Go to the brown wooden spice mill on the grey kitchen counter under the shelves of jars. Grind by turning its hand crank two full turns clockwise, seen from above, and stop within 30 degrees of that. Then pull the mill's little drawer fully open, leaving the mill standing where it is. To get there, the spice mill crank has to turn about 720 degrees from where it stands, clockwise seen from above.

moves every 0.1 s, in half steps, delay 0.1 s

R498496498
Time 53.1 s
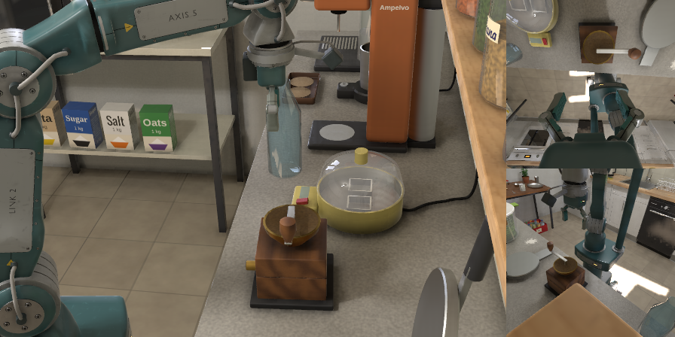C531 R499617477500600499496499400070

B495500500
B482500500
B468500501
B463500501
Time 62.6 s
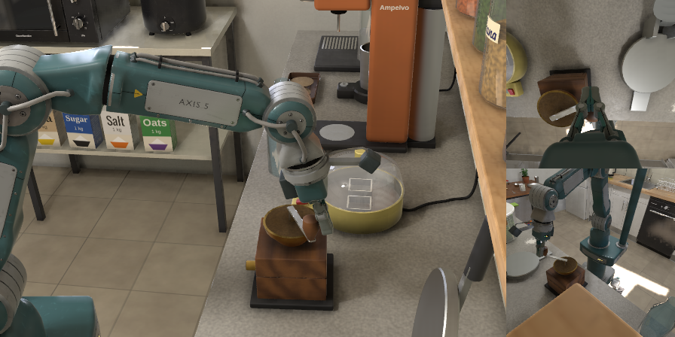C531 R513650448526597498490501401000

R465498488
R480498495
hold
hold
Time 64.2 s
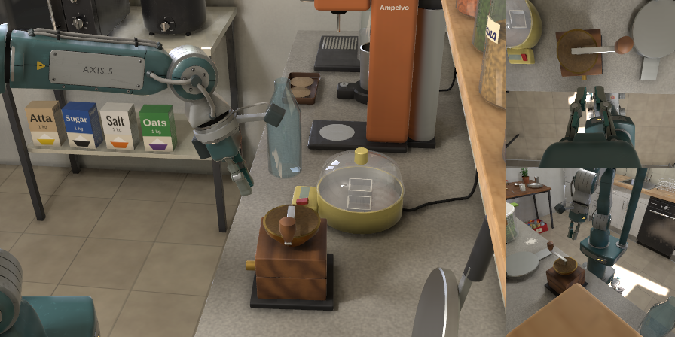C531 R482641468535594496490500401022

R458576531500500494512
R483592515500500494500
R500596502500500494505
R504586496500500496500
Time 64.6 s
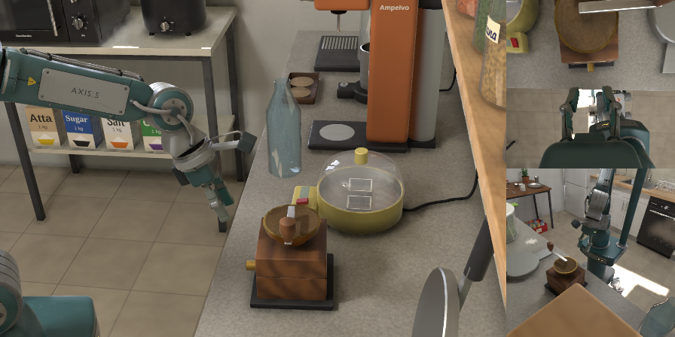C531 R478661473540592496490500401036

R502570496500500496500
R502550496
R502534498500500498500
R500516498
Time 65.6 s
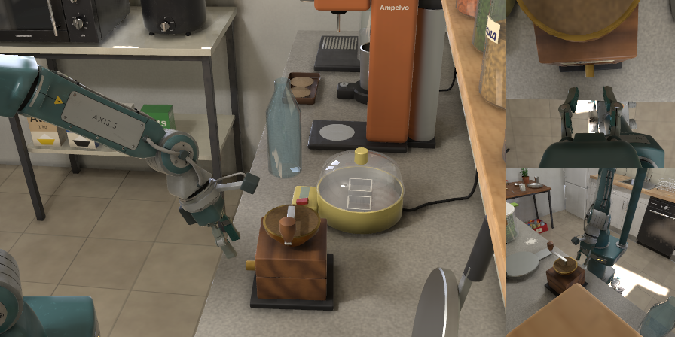C531 R479674472542591496490500401036

hold
hold
R508514497500500500497
R518532495500500498495
R522542495
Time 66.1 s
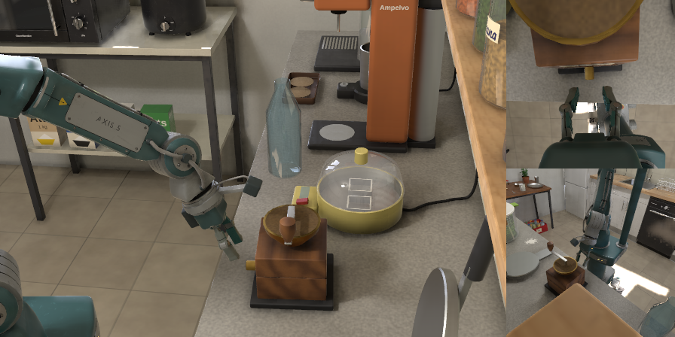C531 R481678472542591495489500401031

R522544495500498500500
R518534497
R510520497
R502508496
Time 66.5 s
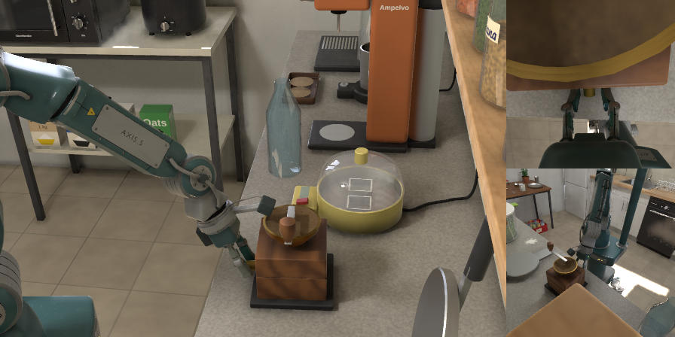C531 R485686472542591496490500400031

hold
hold
R498496498500500500477
hold
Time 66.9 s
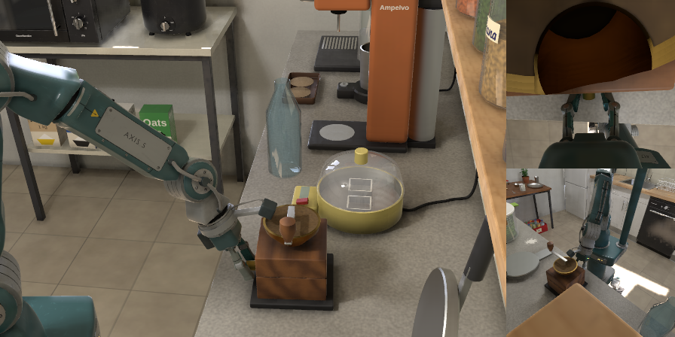C531 R485686472542591496490500400023

hold
hold
R496498498
R486498499
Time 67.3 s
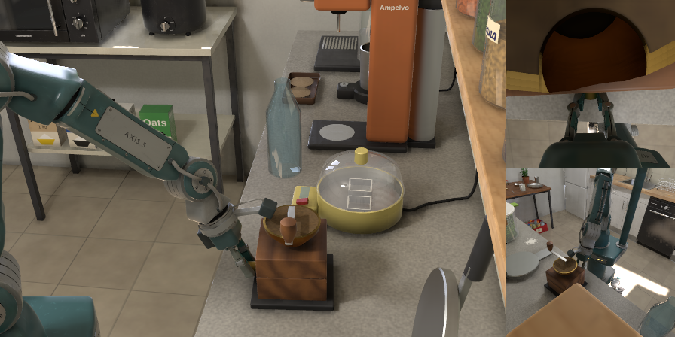C531 R485686472542591496490500400017

R472498500
R458498501
R448498503
R444498502
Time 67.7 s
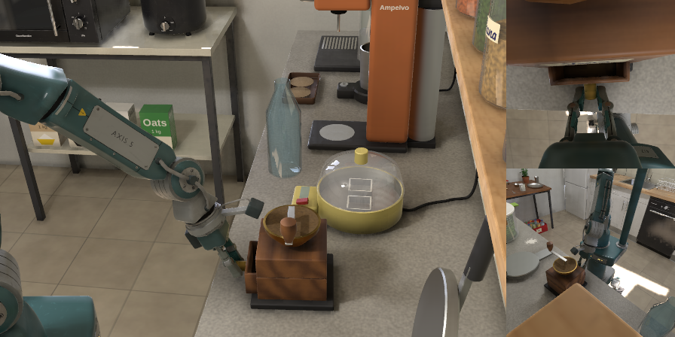C531 R477686472542591496490500400017

R446498503
R454498503
R462498502
R472498500
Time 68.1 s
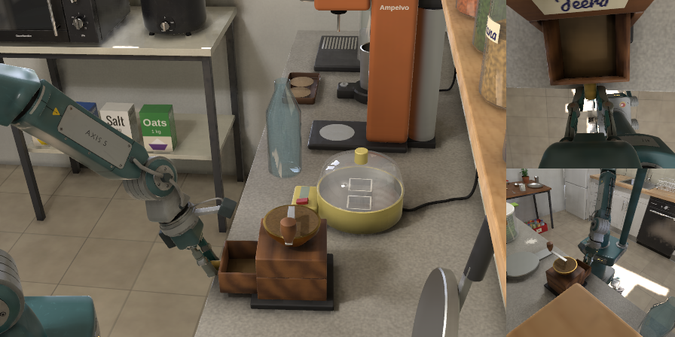C531 R467686473543590496490500400017

R480498499
R488498499
hold
R496498498
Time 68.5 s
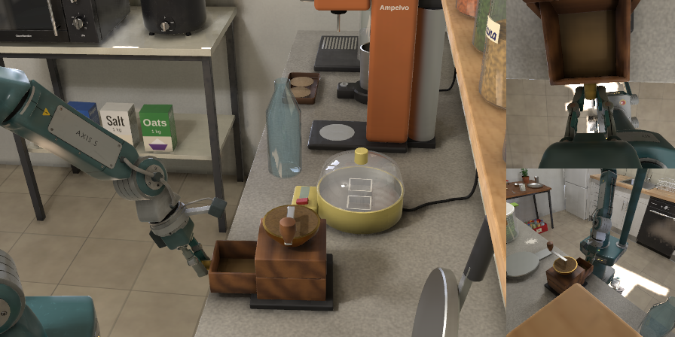C531 R465686474542590496490500400017

hold
R498498498500500500515
hold
hold
hold
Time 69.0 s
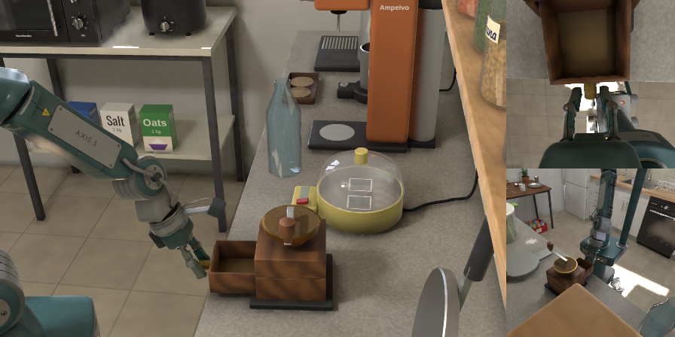C531 R465686474542590496490500400032

R498494498502500500507
R490480499
R484462499500500500513
R480442501
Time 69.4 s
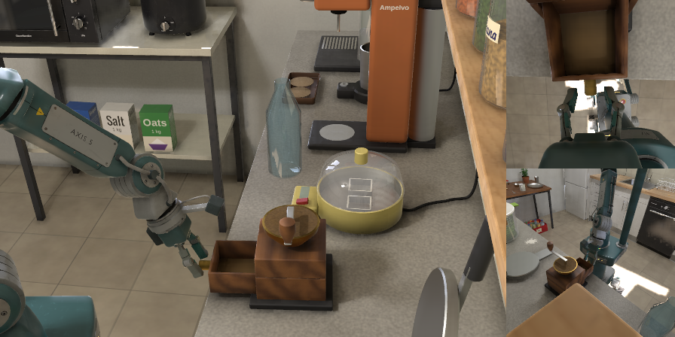C531 R463682474542591496490500400045

R482428501500500500518
R488420499
R496420498500500500513
R500434498
